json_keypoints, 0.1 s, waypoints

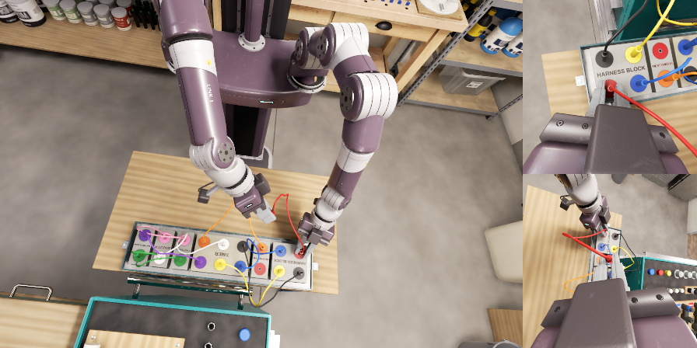R 532 93 279, 24 57 -79, 87 23 43, 10. L 571 232 64, 54 -20 -82, -35 -94 0, 19. Base. Camera 706 28 873, -42 6 -90, -8 99 11
{"right": {"points": [503.5, 24.9, 373.2, 518.6, 89.5, 272.1, 545.0, 96.5, 285.0]}, "left": {"points": [505.8, 255.8, 161.9, 563.9, 213.9, 63.6, 577.5, 250.6, 63.8]}, "base": [0.0, 0.0, 0.000]}

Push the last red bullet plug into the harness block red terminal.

{"right": {"points": [504.1, 24.9, 372.8, 523.9, 90.4, 273.7, 541.4, 95.0, 282.3]}, "left": {"points": [505.0, 256.2, 161.8, 562.9, 214.5, 63.4, 576.4, 251.1, 63.5]}, "base": [0.2, 0.0, -0.001]}
